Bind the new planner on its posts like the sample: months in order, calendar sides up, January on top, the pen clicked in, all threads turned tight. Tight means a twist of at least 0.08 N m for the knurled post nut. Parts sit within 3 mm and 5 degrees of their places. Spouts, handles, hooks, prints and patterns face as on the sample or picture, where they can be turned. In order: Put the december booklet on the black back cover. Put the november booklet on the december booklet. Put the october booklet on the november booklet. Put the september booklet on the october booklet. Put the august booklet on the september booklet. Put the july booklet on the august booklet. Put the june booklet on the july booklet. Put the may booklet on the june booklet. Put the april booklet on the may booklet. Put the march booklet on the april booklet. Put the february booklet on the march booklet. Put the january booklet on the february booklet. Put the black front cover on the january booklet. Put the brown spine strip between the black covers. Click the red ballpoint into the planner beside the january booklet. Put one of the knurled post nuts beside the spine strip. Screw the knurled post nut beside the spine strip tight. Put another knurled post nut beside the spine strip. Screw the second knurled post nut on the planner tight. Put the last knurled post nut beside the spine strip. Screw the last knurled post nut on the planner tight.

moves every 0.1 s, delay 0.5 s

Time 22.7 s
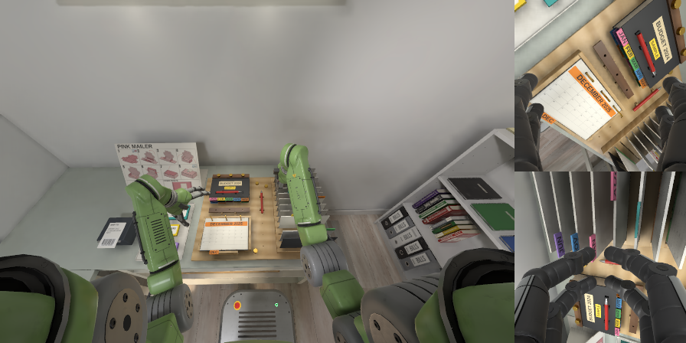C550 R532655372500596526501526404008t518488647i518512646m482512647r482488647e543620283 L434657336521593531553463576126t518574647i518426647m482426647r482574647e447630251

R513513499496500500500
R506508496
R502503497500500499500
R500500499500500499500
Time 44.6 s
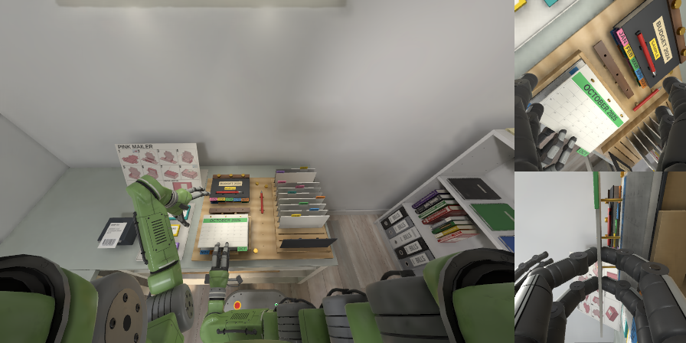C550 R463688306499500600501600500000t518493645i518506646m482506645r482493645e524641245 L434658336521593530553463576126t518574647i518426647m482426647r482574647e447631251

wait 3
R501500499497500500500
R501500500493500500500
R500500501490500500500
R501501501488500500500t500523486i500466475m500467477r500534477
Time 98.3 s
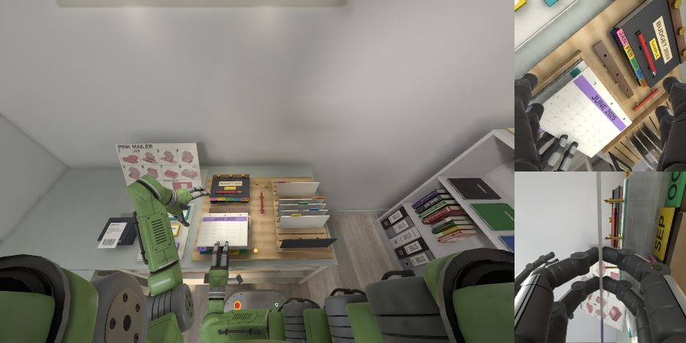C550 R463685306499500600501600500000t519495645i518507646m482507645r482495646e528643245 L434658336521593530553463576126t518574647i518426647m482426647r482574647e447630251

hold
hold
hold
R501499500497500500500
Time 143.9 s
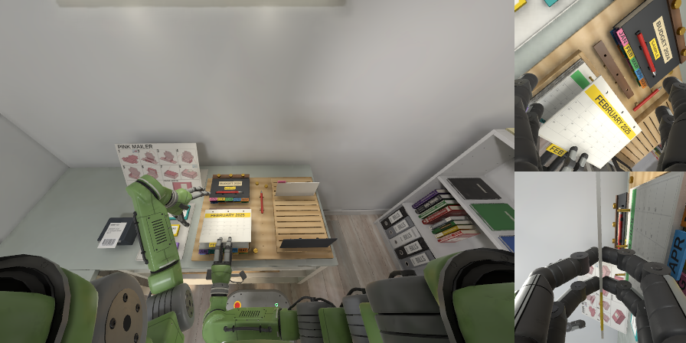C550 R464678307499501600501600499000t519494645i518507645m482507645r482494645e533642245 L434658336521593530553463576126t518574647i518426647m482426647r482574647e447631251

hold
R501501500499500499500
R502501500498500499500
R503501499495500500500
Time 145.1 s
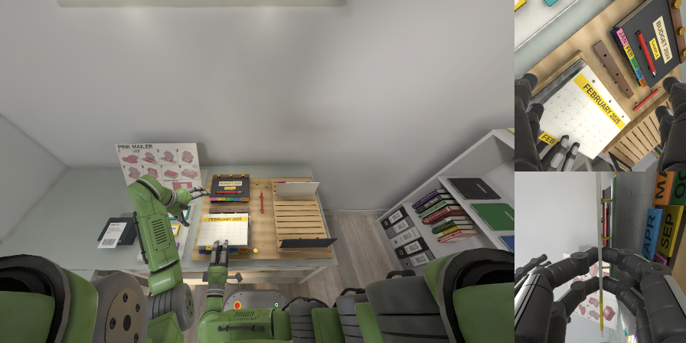C550 R463683307499512599502599488000t519494645i518506645m482506645r482494645e532642245 L434658336521593530553463576126t518574647i518426647m482426647r482574647e447631252

R500499500497500500500
R500500501495500500500t500523486i500466477m500467478r500533478
R501499500496500501500t500508496i500487494m500487494r500513494
R501499499498500501500t500499500i500500501m500500501r500500501
R501500498499500501500t500499500i500501500m500501500r500499500
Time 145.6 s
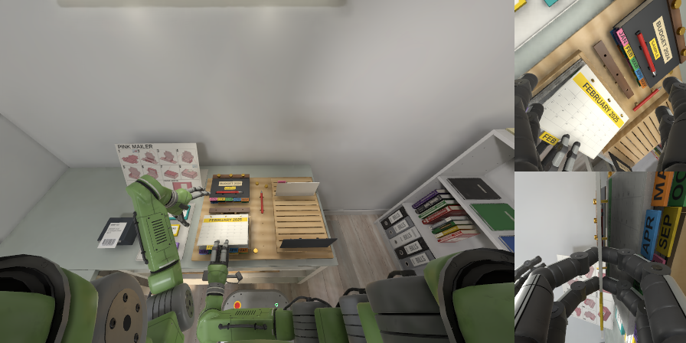C550 R463683307499516599502599484000t519494645i518506645m482506645r482494645e534642245 L434658336521593530553463576126t518574647i518426647m482426647r482574647e447631252

R501501497499500501500t500499499i500501499m500501499r500499499
R501502494498500500500t500499499i500501499m500501499r500499499
R501503490496500500500m500501499
R501505486495500500500r500500499
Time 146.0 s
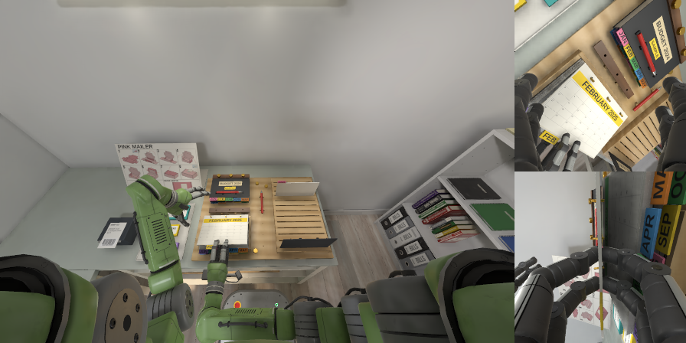C550 R463683307499521598502598479000t519493645i518507646m482507646r482494646e535642245 L434658336521593530553463576126t518574647i518426647m482426647r482574647e447631252

R502505484495500500500i500501500
R505503482495500500500i500502500
R510498482494500500500i500501500r500499500
R522490489495500500500t500498501i500502501m500502501r500498501
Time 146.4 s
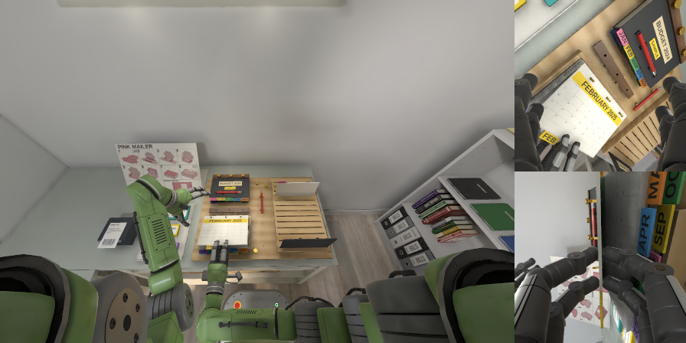C550 R463684305499524597501597476002t519491645i518509645m482509645r482491646e536642245 L434658336521593530553463576126t518574647i518426647m482426647r482574647e447631251

R533482498495500500500r500497501
R540476511494501500500t500497501i500502501m500502501r500497501
R542474523491501500500t500498501r500498501
R537474535489501500500
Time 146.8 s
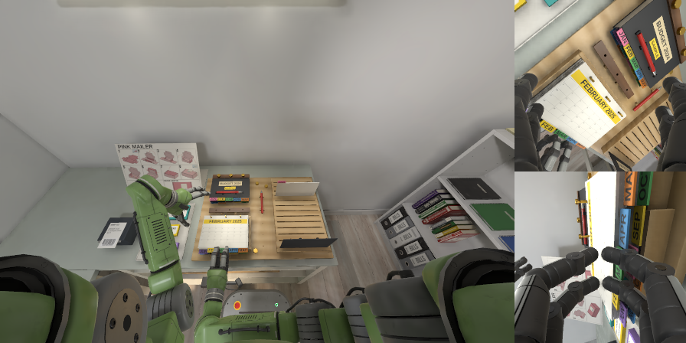C550 R464686299498531595501595469003t519491645i518510645m482510645r482491645e539642245 L434658336521593530553463576126t518574647i518426647m482426647r482574647e447631252

R531476542488500500500
R528477546487500500500
R527477547487501499500
R528477547487501499500
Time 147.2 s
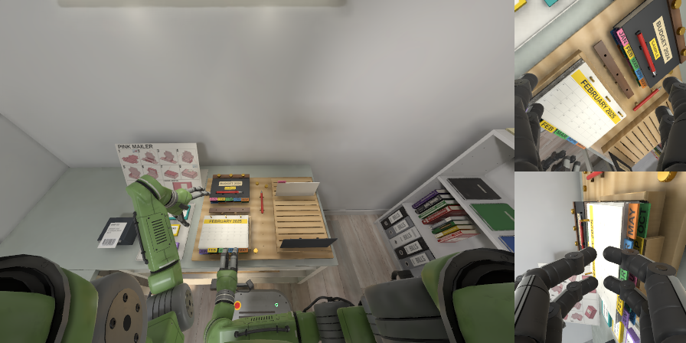C550 R477678300498541591501591459007t519489646i518511646m482511646r482489646e557640246 L434658336521593530553463576126t518574647i518426647m482426647r482574647e447631252

R529478547486500500500
R530479547485500500500
R531481547485501499500
R534484546484501499500
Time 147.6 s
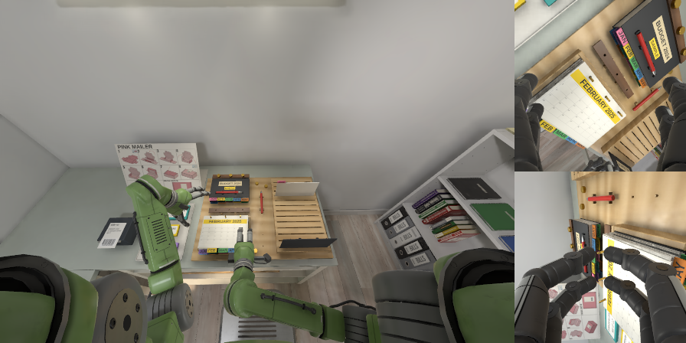C550 R489670315498556583501583444008t519488647i518512646m482512646r482488646e563637241 L434658336521593530553463576126t518574647i518426647m482426647r482574647e446631251

R537487545483500499500
R540490543482500499500
R542492541482500499500
R544495538481500499500
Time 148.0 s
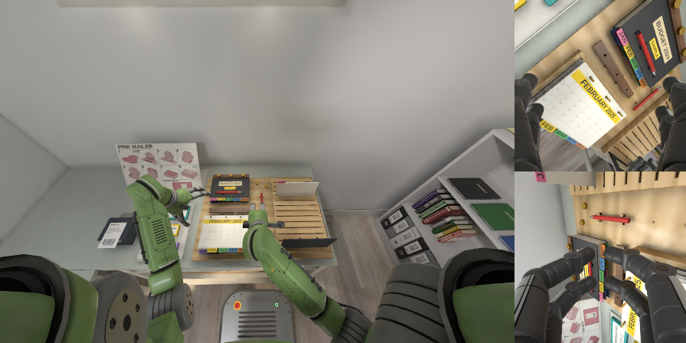C550 R502660337499574567501567426008t519488647i518512646m482512646r482488646e552635241 L434658336521593531553463576126t518574647i518426647m482426647r482574647e446631252

R545498536480500499500
R545500535480501499500
R544502533481501499500
R540506526484500499500
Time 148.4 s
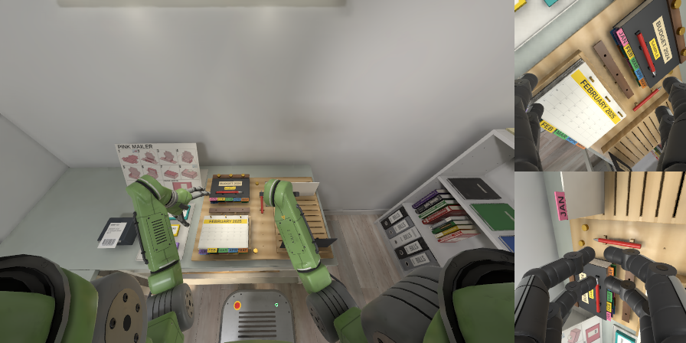C550 R518656355499589547502547411008t519488647i518512646m482512646r482488646e543629262 L434658336521593530553463576126t518574647i518426647m482426647r482574647e447631251

R533509518487500500500
R524512507491500500500
R515513499494500499500
R507510496
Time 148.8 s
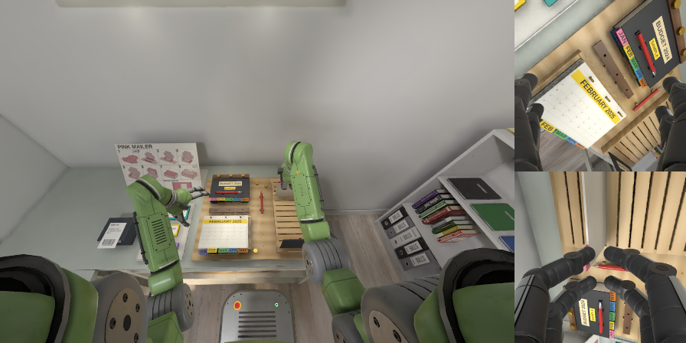C550 R537656370500598519501519402008t519488647i518512646m482512646r482488646e545616288 L434658336521593531553463576126t518574647i518426647m482426647r482574647e447631251

hold
hold
hold
hold
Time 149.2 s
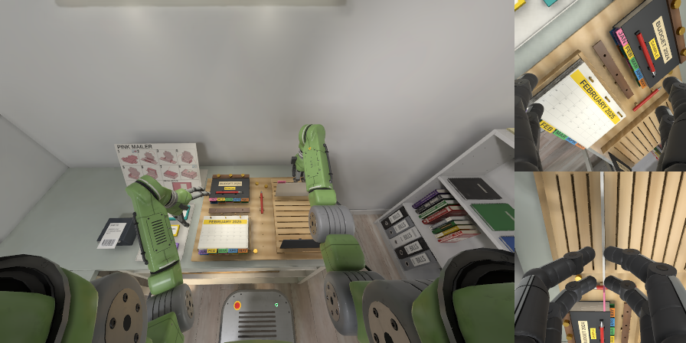C550 R548660376500600502501502400008t519488647i518512646m482512646r482488646e548610298 L434658335521593530553463576126t518574647i518426647m482426647r482574647e446631250

hold
R500507499
R500515499500500501500
R499517499
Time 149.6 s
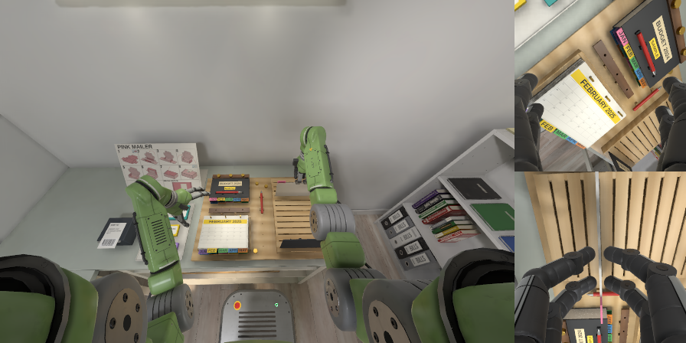C550 R550662375501600500501500400008t519488647i518512646m482512646r482488646e549610299 L434658336521593530553463576126t518574647i518426647m482426647r482574647e447631251

R500514500
R500512499501500500500
R500510499
R500505499
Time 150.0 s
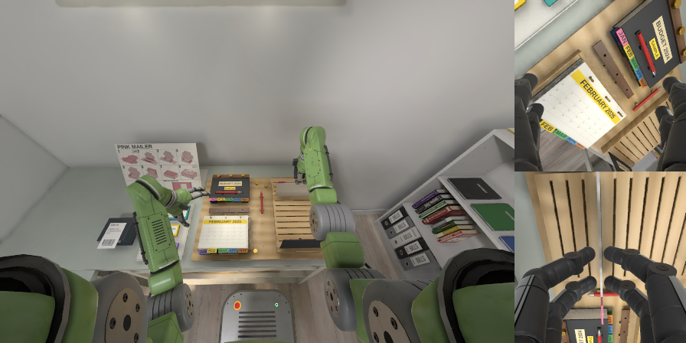C550 R550665375501600500502500400008t519488647i518512646m482512646r482488646e549611299 L434658336521593530553463576126t518574647i518426647m482426647r482574647e446631251

hold
hold
Rt500505500i500496500m500496500r500505500
hold
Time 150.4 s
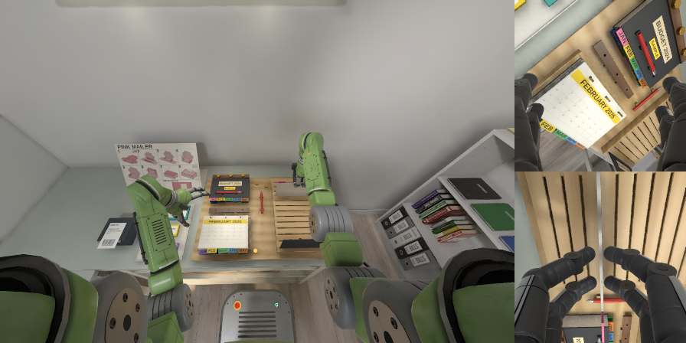C550 R550671375500600500501500400008t519488647i518512646m482512646r482488646e549614298 L434658336521593530553463576126t518574647i518426647m482426647r482574647e446631251

Rt500505500i500496500r500505500
Rt500505500i500495500m500496500r500505500
Rt500506497i500492496m500492496r500508496
Rt500518490i500473485m500474485r500526485
Rt500529480i500460469m500460470r500540469
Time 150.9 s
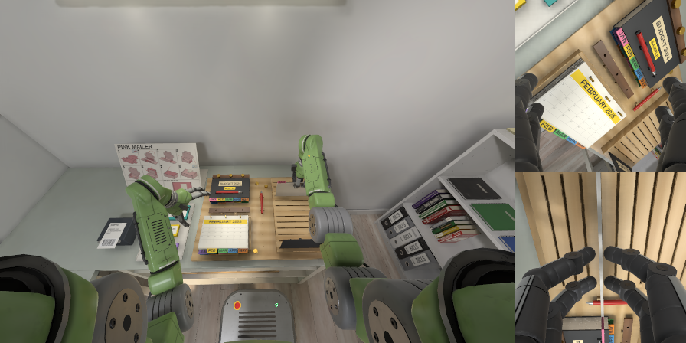C550 R550672376500600500502500400005t519490647i518511646m482510646r482489647e549614298 L434658336521593530553463576126t518574647i518426647m482426647r482574647e446631251

Rt500531477i500457464m500457465r500542464
Ri500458465m500458466r500542466
Rt500530479i500458466
Rm500458467r500541467
R500499498
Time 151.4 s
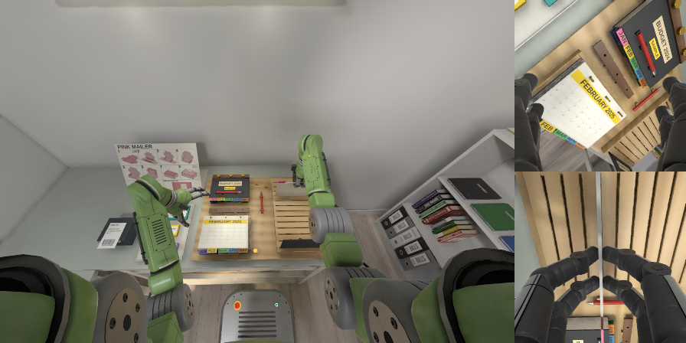C550 R550672375500600500502500400000t519494646i518507646m482507646r482494646e549614298 L434658336521593530553463576126t518574647i518426647m482426647r482574647e446631251

hold
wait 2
R500488499
R499477499
R493469498
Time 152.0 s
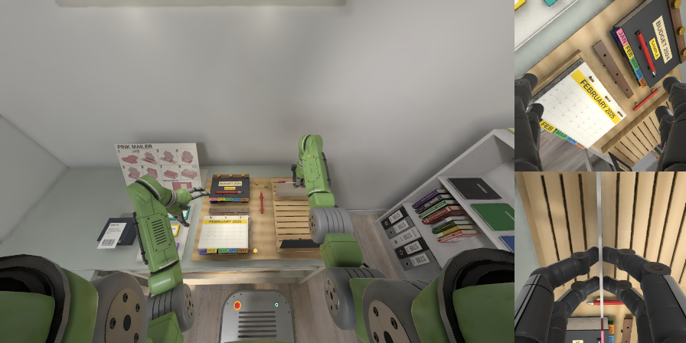C550 R550672375500600500502500400000t519495645i518507645m482507645r482495645e549614298 L434658336521593530553463576126t518574647i518426647m482426647r482574647e446631251

R484469497501500500500e493485500 Le500501501
R469473497502500500500
R455480496503500500500
R447484495503500500500
R446483496503500500500
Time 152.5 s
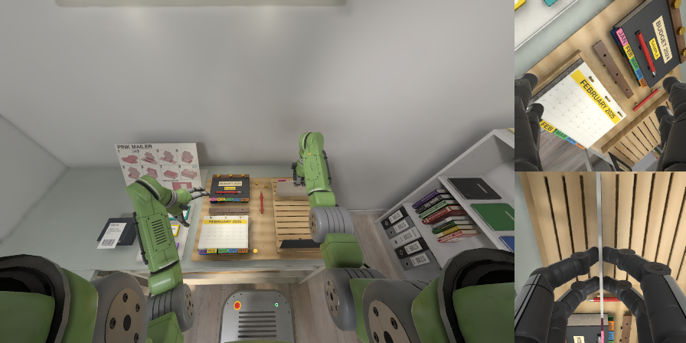C550 R550667375500600500502500400000t519495645i518507645m482507645r482495645e549612298 L434658335521593530553463576126t518574647i518426647m482426647r482574647e446631251

R447483496504500501500
R447483496504500501500
R447484495503500501500
R447483496504500501500
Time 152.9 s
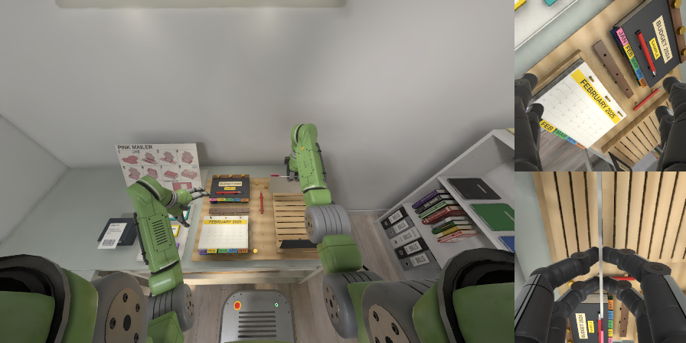C550 R535657374500600504502504400000t519495645i518507645m482507645r482495645e541609296 L434659336521593530553463576126t518574647i518426647m482426647r482574647e446632251

R448484495505500500500
R450486493506500500500
R459494486510500501500
R472504479516500501500
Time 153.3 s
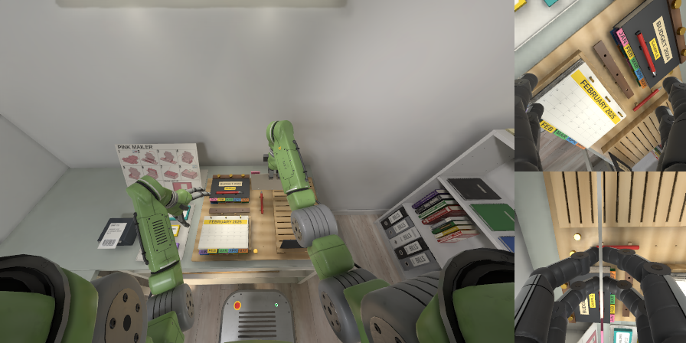C550 R515651373500600508502508400000t519495645i518507645m482507645r482495645e535608296 L434659336521593530553463576126t518574647i518426647m482426647r482574647e447632251

R486511475519500501500
R494514474520500501500
R497515474519500501500
R497516475519500500500
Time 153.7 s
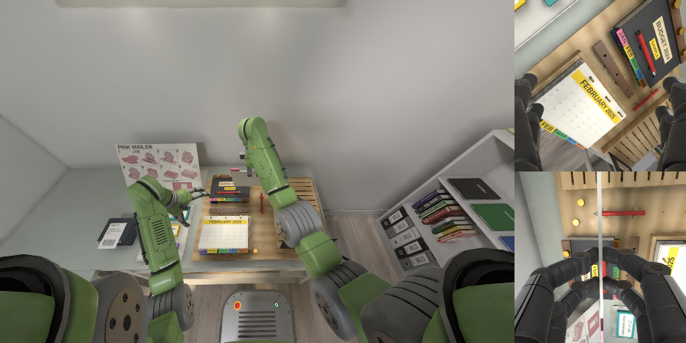C550 R491644371500599517501517401000t519495645i518507645m482507645r482495645e523607293 L434659335521593530553463576126t518574647i518426647m482426647r482574647e447632251

R497516475519500500500
R497517472519500500500
R497516468520500500500
R497516465520500501500
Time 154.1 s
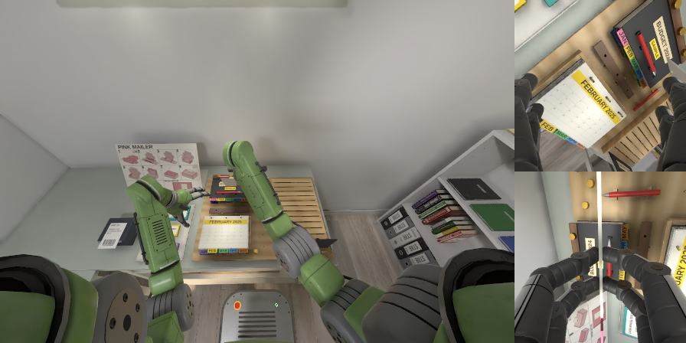C550 R484649362499590543501543410000t519495645i518507645m482507645r482495645e527623275 L434658336521593530553463576126t518574647i518426647m482426647r482574647e447632251

R498516462519500501500
R499517460519500500500
R499517457520500500500
R499517455520500501500
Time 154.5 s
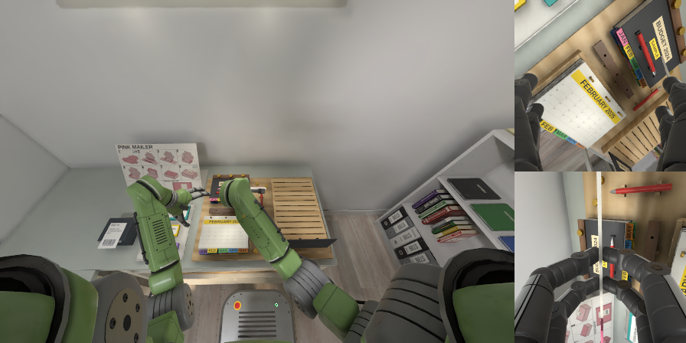C550 R483655352499575566501566425000t519495645i518507645m482507645r482495645e536634257 L434659336521593530553463576126t518574647i518426647m482426647r482574647e447632251

R500517453519500501500
R499518453519500500500
R492519456519500500500
R482519461519500501500
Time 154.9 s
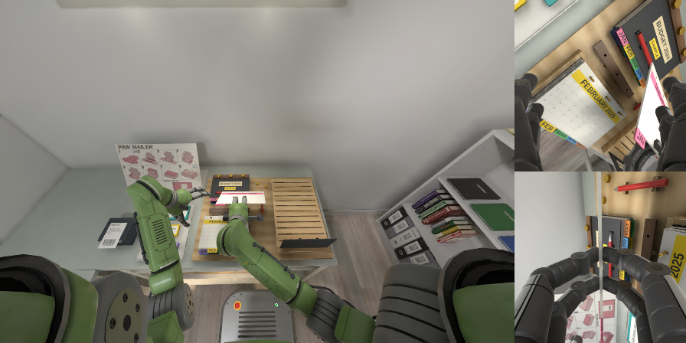C550 R481662337499554584501584446000t519495645i518507645m482507645r482495645e549639245 L434658336521593530553463576126t518574647i518426647m482426647r482574647e446632252

R470519471516501500500
R463518482512501500500t500529480i500457465
R464515490509501500500
R472513494506500499500
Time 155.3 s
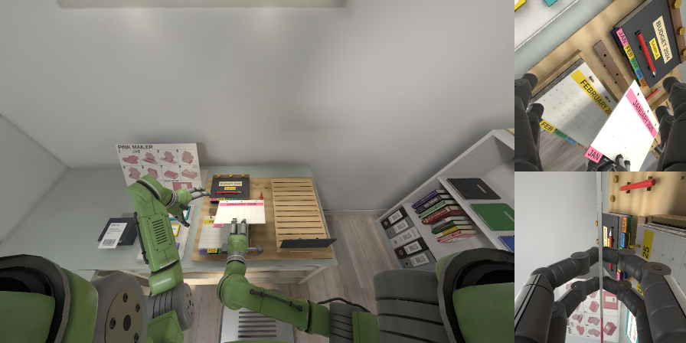C550 R481668318498528596501596472000t519495645i518507645m482507645r482495645e556641244 L434658336521593530553463576126t518574647i518426647m482426647r482574647e446632252

R485513497
R496514499500500500500
R501510499
hold
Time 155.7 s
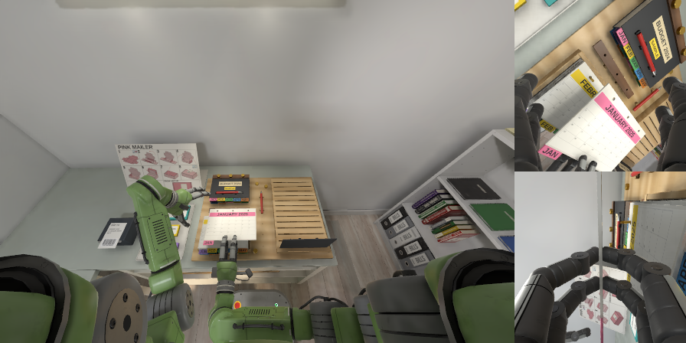C550 R468675307499507600500600493000t519495645i518507645m482507645r482495645e538643245 L434658336521593530553463576126t518574647i518426647m482426647r482574647e446632252

hold
hold
hold
hold
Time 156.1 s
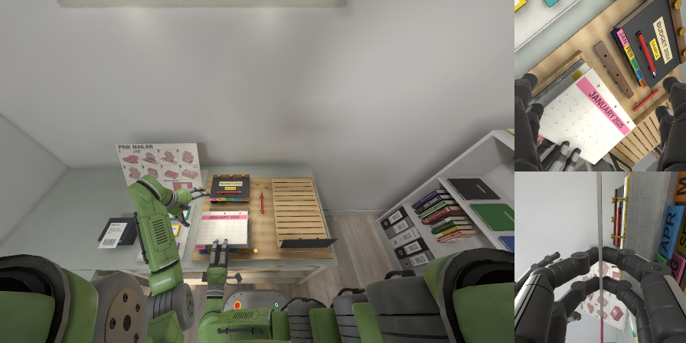C550 R462680306499502600501600498000t519495645i518507645m482507645r482495645e531642245 L435659336521593530553463576126t518574647i518426647m482426647r482574647e447632252

R502499500
R502500500
hold
hold
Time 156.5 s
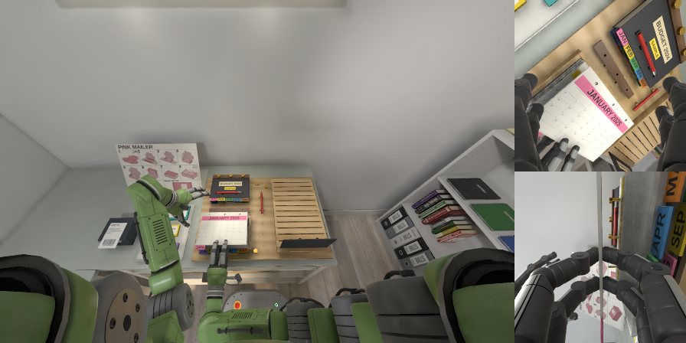C550 R462681306499503600501600497000t519495645i518507645m482507645r482495645e531642245 L434659336521593530553463576126t518574647i518426647m482426647r482574647e447632252

hold
R501499499
R501499499498499500500
R502500498496499500500
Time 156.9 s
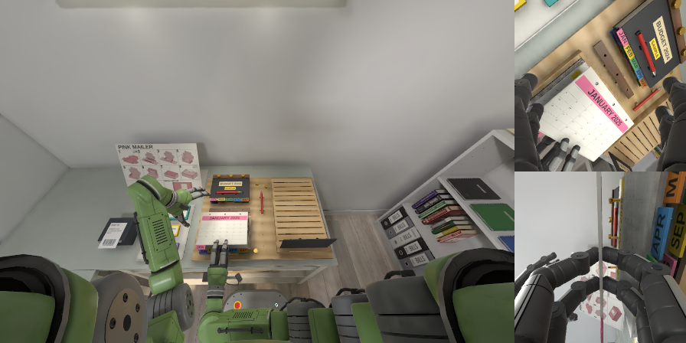C550 R462681306499503600501600497000t519495645i518507645m482507645r482495645e531642245 L434659336521593530553463576126t518574647i518426647m482426647r482574647e447632252

R502501499494500500500
R502501500493500500500
R501499500493500500500
R501499500495500500500
R500499500497500500500
hold
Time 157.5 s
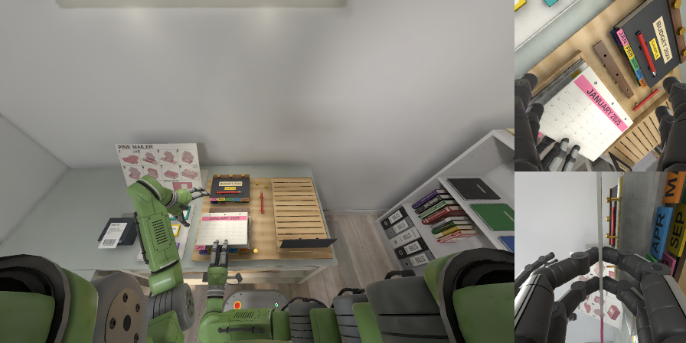C550 R463682306498506600501600494000t519495645i518507645m482507645r482495645e532643245 L434659336521593530553463576126t518574647i518426647m482426647r482574647e447632252

hold
R501499499
hold
Rt500523486i500465476m500466477r500533478
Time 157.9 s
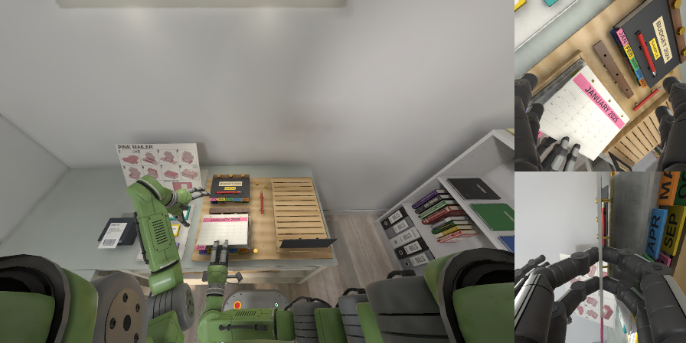C550 R463682306498516599501599484000t519495645i518507645m482507645r482495645e535643245 L434659336521593530553463576126t518574647i518426647m482426647r482574647e447632252

R501500499498500500500t500508496i500486494m500487494r500512494
R501500500497500501500t500499500i500500501m500500501r500500501
R501499500498500501500t500499500i500501500m500501500r500499500
R501499498499500501500t500499499i500502499m500502499r500499499
R501500496t500499499i500502499m500502499r500499499
R501502494498500501500t500499499r500499499
R501503492497500500500
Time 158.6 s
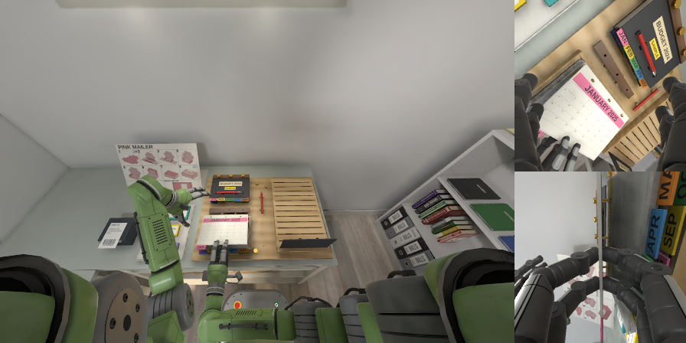C550 R463682306498519598502598481000t519494646i518507646m482507645r482493646e536643245 L434659336521593530553463576126t518574647i518426647m482426647r482574647e447632252

R501504490496500500500
R501504486496500500500
R502503483495501500500
R507500483494500500500r500499500
